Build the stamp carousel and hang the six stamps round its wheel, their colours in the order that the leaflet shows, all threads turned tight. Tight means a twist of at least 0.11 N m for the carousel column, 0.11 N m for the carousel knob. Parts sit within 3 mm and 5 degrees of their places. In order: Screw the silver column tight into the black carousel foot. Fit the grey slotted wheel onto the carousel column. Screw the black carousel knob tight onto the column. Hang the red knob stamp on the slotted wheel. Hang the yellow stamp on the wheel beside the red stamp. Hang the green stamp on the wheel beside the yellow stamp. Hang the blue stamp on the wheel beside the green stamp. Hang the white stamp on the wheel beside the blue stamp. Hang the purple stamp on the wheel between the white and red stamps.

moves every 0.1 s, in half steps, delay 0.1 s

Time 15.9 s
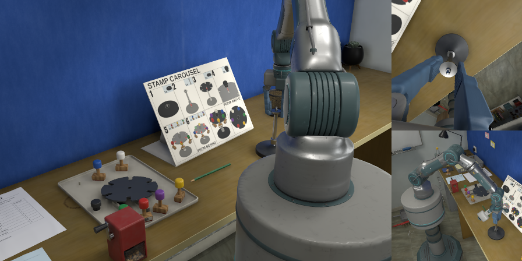C526 R570655600503600498595497469031e564527529

hold
R500500496
R500504496
R500506496
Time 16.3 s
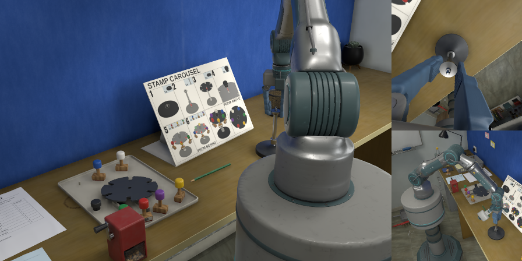C526 R570655599503600498595497469031e564527529

hold
hold
R498494497
R500482496
R500474496
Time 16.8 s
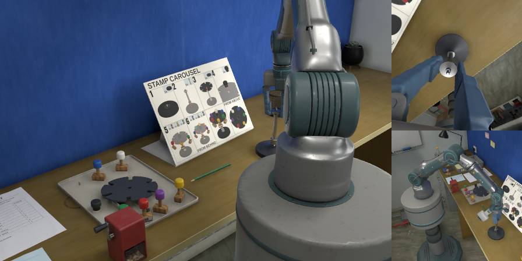C526 R570655599503600498595497469031e564527529

R500472496
hold
R499492498
hold
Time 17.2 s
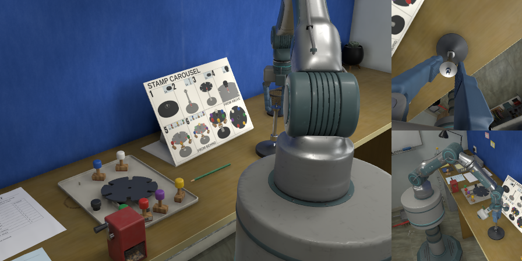C526 R570651599503600498595497469031e564525528

hold
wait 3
R502506499500502500500
R503514498500504500500
R503516498
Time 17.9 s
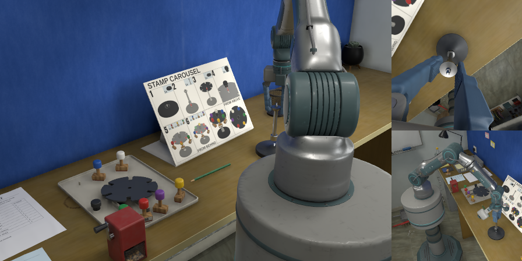C526 R570652599503600498595497468031e564526529

R501510497
R501508497
R501506497502500499500
R501504497
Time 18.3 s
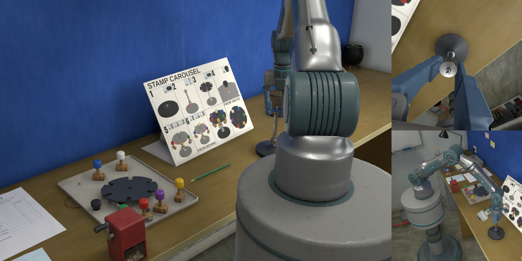C526 R571656599503600498594497467031e564528529

hold
hold
hold
R498498497500506500500
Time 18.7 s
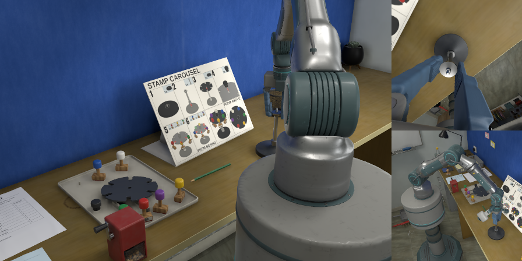C526 R571656599503600498594496467031e564528530

R498502497500516500500
R497502492500546500500
R494498487500580500500
R490496488500608500500
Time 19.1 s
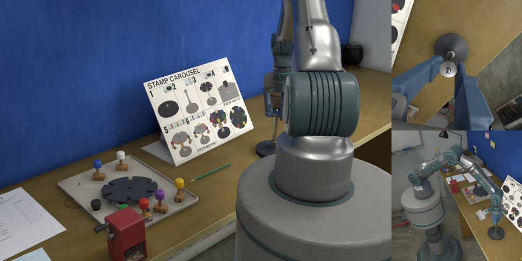C526 R570657598503600498581496441031e564528530

R486496490500620500500
R483496492500624500500
R482496495500626500500
R481498500500626500500
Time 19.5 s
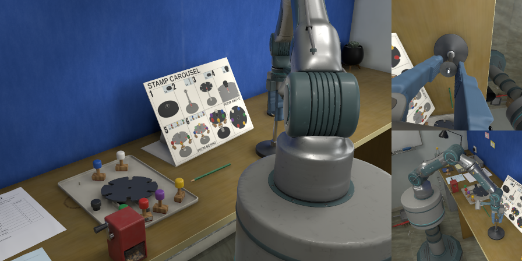C526 R567657596500600496509496401031e563527529

R482498504500626500500
R484498508501626502500
R486498511503628501500
R488498515503628501500
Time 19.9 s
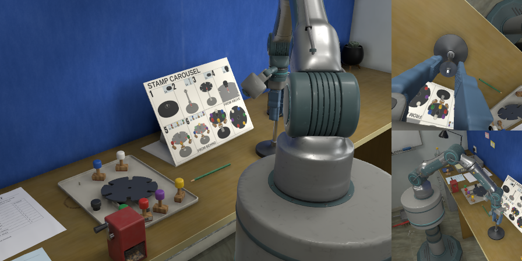C526 R563657597498600497429496429031e562528530

R492498517502626499500
R496498519502626499500
R500498519503626498500
R504498518503626498500
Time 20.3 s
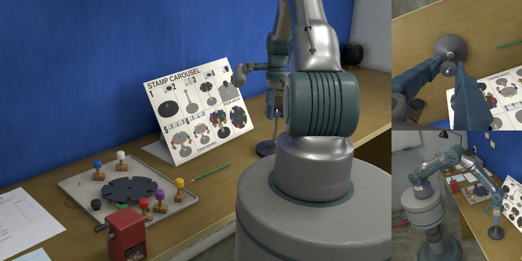C526 R562657601496600499401496509031e562529530

R509498518502626496500
R512498516502626496500
R516498514502626496500
R518498510502626496500
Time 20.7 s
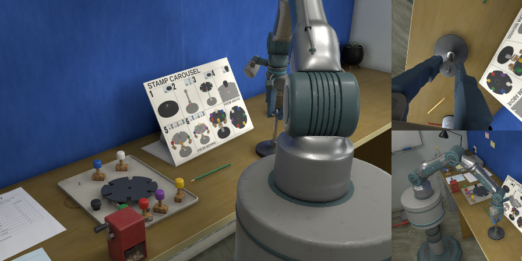C526 R564657604497600503443496582031e563530531

R520498506501626497500
R520498502501626497500
R519498497498626497500
R519498493498626497500
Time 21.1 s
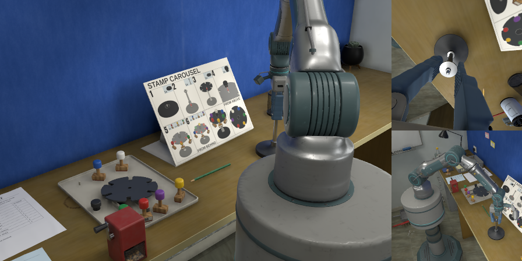C526 R567657605501600504527496596031e564530531

R517498489499626498500
R515496486499622498500
R512496485499614498500
R508496486499590498500
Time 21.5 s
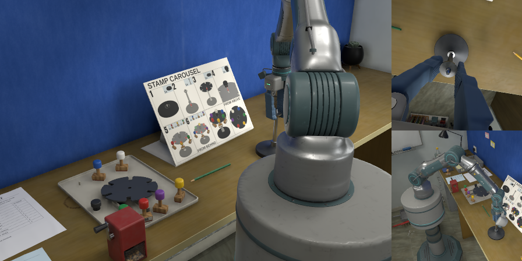C526 R570657603503600501589497545031e564529530

R504496491499562498500
R503496493499532498500
hold
hold
